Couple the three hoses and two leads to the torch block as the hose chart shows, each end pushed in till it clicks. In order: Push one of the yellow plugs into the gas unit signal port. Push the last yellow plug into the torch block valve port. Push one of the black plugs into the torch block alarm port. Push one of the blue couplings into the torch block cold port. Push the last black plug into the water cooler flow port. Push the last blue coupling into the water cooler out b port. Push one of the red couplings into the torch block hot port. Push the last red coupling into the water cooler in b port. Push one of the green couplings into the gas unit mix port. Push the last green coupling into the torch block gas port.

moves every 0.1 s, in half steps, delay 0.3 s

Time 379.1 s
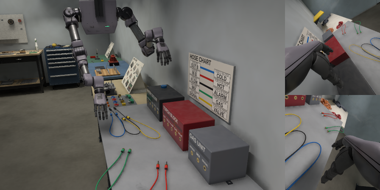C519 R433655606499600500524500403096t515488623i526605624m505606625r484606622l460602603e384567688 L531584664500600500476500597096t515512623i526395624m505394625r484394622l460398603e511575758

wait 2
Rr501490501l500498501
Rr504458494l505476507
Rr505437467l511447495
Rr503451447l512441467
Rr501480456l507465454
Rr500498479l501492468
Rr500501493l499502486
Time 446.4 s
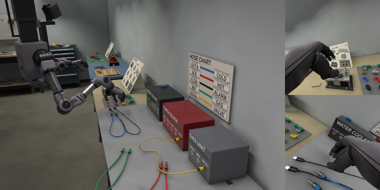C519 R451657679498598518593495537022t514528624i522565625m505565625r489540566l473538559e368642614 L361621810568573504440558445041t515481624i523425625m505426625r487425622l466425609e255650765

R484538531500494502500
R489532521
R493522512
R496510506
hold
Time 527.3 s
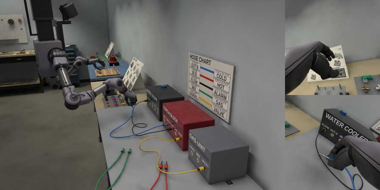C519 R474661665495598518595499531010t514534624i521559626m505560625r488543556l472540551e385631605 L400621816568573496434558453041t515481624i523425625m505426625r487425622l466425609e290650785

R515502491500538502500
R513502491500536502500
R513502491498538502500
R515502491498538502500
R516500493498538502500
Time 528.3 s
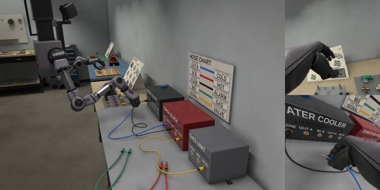C519 R482662660504598518593503464010t515534624i521559626m505560625r488543556l472540551e387644629 L400621816568573496434558453041t515481624i523425625m505426625r487425622l466425609e290650785

R516502493498538502500t503520493m500491496
R516500493498538502500t503518493i499490496m500492496
R515500491498538502500t503520493i499489496m500491496
R513502491500538502500t503518494i499490497m500492497r500500499
R515502491500540502500t503516495i499491497m500493497
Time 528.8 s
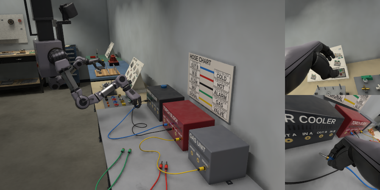C519 R486662657508598516575505434010t515534624i521559626m505560625r488543556l472540551e392645641 L400621816568573496434558453041t515481624i523425625m505426625r487425622l466425609e290650785

R515502491500538502500
R515500491498538504500
R515500491498538504500
R516502493498538502500t502518494
R518506495500534502500t502517495
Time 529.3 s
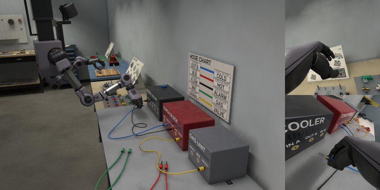C519 R490662655510599513548507413010t515534624i521559626m505560625r488543555l472540551e399643650 L400621816568573496434558453041t515481624i523425625m505426625r487425622l466425609e290650785

R520512497500528502500
R522520499500518500500
R522526503500508500500
R518526505
R512516503t503519493i499490496m500492496
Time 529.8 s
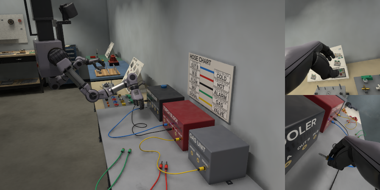C519 R495664653512599510524507403010t514534625i521559626m505560625r488543555l472540551e405639656 L400621816568573496434558453041t515481624i523425625m505426625r487425622l466425609e290650785

R506508502t503516494i499491497m500493497
hold
hold
R500498500500502500500
hold
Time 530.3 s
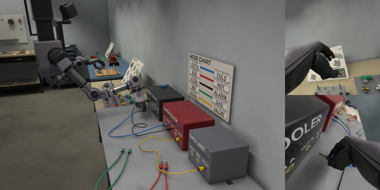C519 R498669654512599510522507403010t515534624i521559626m505560625r488543555l472540551e408637659 L400621816568573496434558453041t515481624i523425625m505426625r487425622l466425609e290650785

hold
hold
R510500501
R520500505498500502500
R529500508
R533500508498500502500
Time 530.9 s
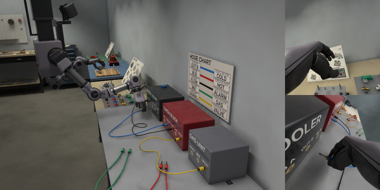C519 R498669654512599510521507403010t515534624i521559626m505560625r488543555l472540551e408637659 L400621816568573496434558453041t515481624i523425625m505426625r487425622l466425609e290650785

R530500506
R526500506500500502500t502517494
R520500507t502516495
R514500505
R510500503
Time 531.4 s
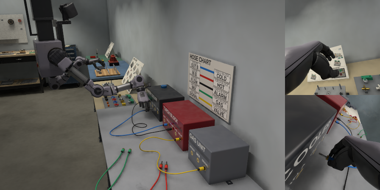C519 R505669655510599509521506402010t515534624i521559626m505560625r488543555l472540551e414632663 L400621816568573496434558453041t515481624i523425625m505426625r487425622l466425609e290650785

R508498501
hold
hold
R500500500
hold
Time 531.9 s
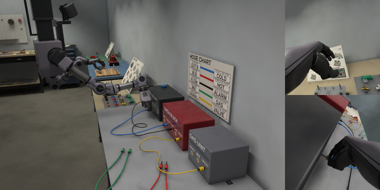C519 R509669656510599509521507402010t514534624i521559626m505560625r488543555l472540551e418628666 L400621816568573496434558453041t515481624i523425625m505426625r487425622l466425609e290650785

Rt503520493i499490496m500492496r500500501
R506500504t504528488i499486494m500488494
R512498505t504529487i499485494m500487493
R516498507t505530487i499485494
R516498505
R516496507t505531486i499483493m500486493
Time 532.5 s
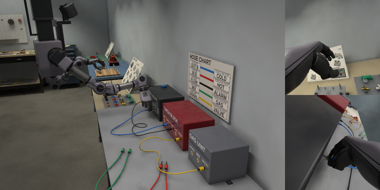C519 R510669657510599509521507402010t514534624i521558625m505559625r488543556l472540551e419626666 L400621816568573496434558453041t515481624i523425625m505426625r487425622l466425609e290650785

R519496509t506535483i498481492m500484491
R519496509t507538480i498480491m500482490
R521496509t508539479i498479491m500481490
R525494510
R527492512
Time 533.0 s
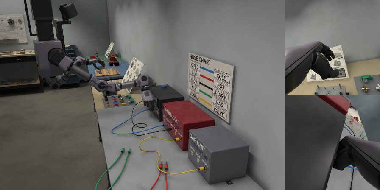C519 R512669658509599509521507402009t513535624i521558625m505559624r488543556l472540551e421623668 L400621816568573496434558453041t515481624i523425625m505426625r487425622l466425609e290650785

R521494509
hold
hold
Ri498478490
R506496504
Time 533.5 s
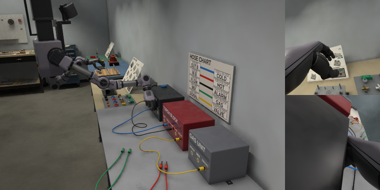C519 R515669658509599508520507402009t513535624i521559626m505560625r488543556l472540551e425618671 L400621816568573495434558453041t515481624i523425625m505426625r487425622l466425609e290650785

R502498500
R498500498
R494502494
hold
Rt506532485i498481492m500484492r500501499l500501499
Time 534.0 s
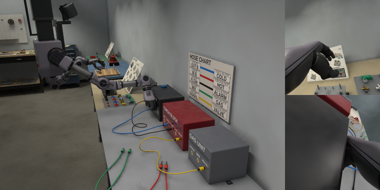C519 R515669658509599509521507402009t514535624i521559626m505560625r488543556l472540551e424619670 L400621816568573496434558453041t515481624i523425625m505426625r487425622l466425609e290650785

Rm500485492
Rt506536482i498480491m500483491
Rt505529487i499484493m500486493
R498500498t501510497i500494498m500495498
R500500498t500499500i500501500m500501500
hold
Ri500501500m500501500
R498494498t500500499i500501500m500501500
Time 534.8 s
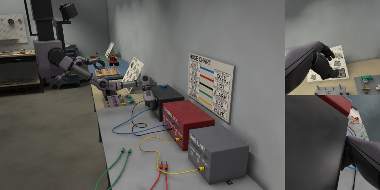C519 R515669658510599509521507402010t515534624i521559626m505559625r488544555l472541550e423621669 L400621816568573496434558453041t515481624i523425625m505426625r487425622l466425609e290650785

R494484498t500499500i500502500m500502500
R488472497500500498500t500495500i501506500m500505500r500499502l500499502
R478464493500500496500i500505500r500497506l501497505
R459464489503500490500t500497500m500502500r500497506l501498506
R443466486505500484500r500498507l500498505
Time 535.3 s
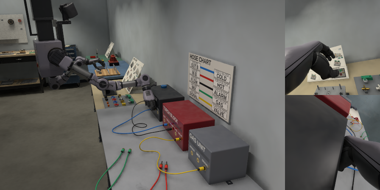C519 R514667658510599509521507402014t515532624i522561626m505562625r488544555l472541550e423621669 L400621816568573496434558453041t515481624i523425625m505426625r487425622l466425609e290650785

R433470482505498482500t500501500l500499504
R435470482505498482500r500500503
R447476485505500486500r500500502l500500502
R463486490503500490500
R482492495
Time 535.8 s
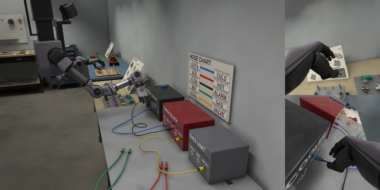C519 R503658655521597511522506403023t515528624i522566626m505565625r489540564l473537558e411635660 L400621816568573495434558453041t515481624i523425625m505426625r487425622l466425609e290649785

hold
hold
hold
hold
B499497500
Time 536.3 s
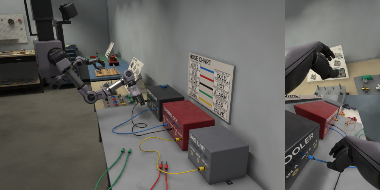C519 R495654653529595513523507403022t515528624i522566626m505565625r489540566l473537559e403641653 L400621816568573495434558453041t515481624i523425625m505426625r487425622l466425609e290649785

B497490500
B494482500
B492474500
B490466500
B488459500
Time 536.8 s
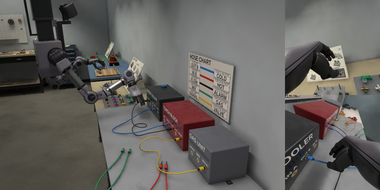C519 R496654651528595514523507403022t515528624i522566626m505565625r489540566l473537559e403641651 L400621814568573496434558453041t515481624i523425625m505426625r487425622l466425609e290649783

B485453500
B484448500
B482443500
B481438500
B480435500
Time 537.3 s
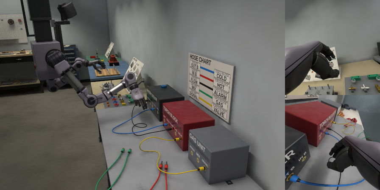C519 R499654630528595513523507403022t515528624i522566626m505565625r489540566l473537559e407641633 L404621793568573495434558453041t515481624i523425625m505426625r487425622l466425609e293649765

B480433500
B479430500
B478429500
B478427500
B478427501
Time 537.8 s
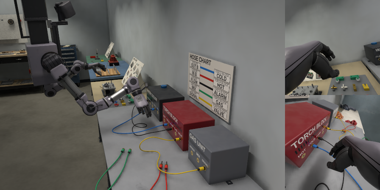C519 R506654596528595513523507403022t515528624i522566626m505565625r489540566l473537559e413641599 L410621759568573496434558453041t515481624i523425625m505426625r487425622l466425609e299650731

B479431501
B479433500
B480436500
B482439500
B483444500
